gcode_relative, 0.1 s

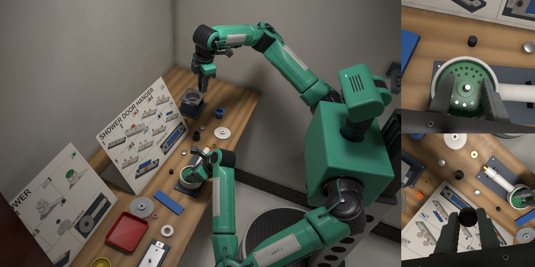R 592 -145 343, 1 0 -100, -56 83 0, 25. L 585 68 71, 56 -20 -80, -33 -95 0, 37. Camera 472 818 1100, 8 -68 -72, -98 -17 5

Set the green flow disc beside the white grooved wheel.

T1 G91 G1 X0.0 Y0.0 Z0.0 A0.0 B0.0 C0.0 S0.0
